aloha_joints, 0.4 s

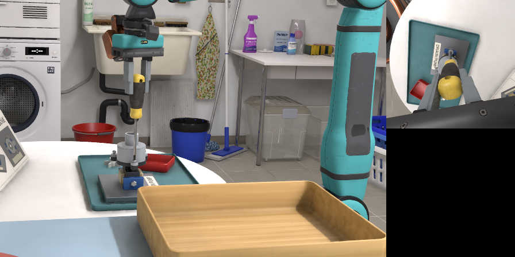R joints -1 -6 104 0 82 68, 598 7 978, 0 0 -100, 92 39 0, 31. Camera 874 1430 1217, -27 -94 -22, -96 27 5
[-0.014, -0.100, 1.814, -0.003, 1.424, 1.181, 0.28]

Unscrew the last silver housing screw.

[-0.013, -0.100, 1.820, -0.001, 1.418, 0.141, 0.21]
